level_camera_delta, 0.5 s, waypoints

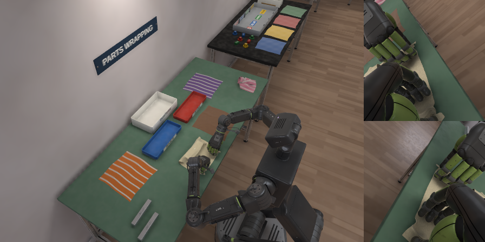R 210 1392 1028, 0 100 0, -53 0 -85, 31, tips 15 23 124, 21 69 126, 4 69 125, -13 69 122, -28 70 109. L 124 1392 893, 1 100 1, -53 1 -85, 31, tips 15 -22 125, 21 -69 126, 4 -68 125, -13 -68 122, -27 -71 109. Base. Camera 1407, -1 73 69, 100 1 0

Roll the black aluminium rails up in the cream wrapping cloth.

R498503496498500501485t500506500i500489500m500490500r500490500l501490500 L503503505502500499480t500490500i500512500m500510500r500510500l500510500 B500500500
